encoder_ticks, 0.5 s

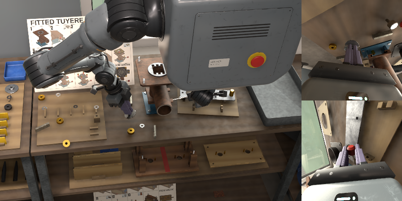R joints 52 13 -130 86 -10 -79 40, 386 -89 853, 71 -17 -68, -70 -14 -70, 24. L joints 20 47 -60 89 -52 -17 -17, 330 202 854, -4 -38 -92, 85 -50 17, 3. Torso joints 633. Base. Camera -872 362 2075, 71 -15 -69, -17 -99 4
2640,2200,573,3026,1934,1145,2506,24,2279,2579,1371,3064,1453,1850,1852,3,633,0,0,2048

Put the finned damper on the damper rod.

2630,2166,577,2991,1937,1139,2500,1,2279,2579,1371,3065,1453,1850,1852,0,633,0,0,2048
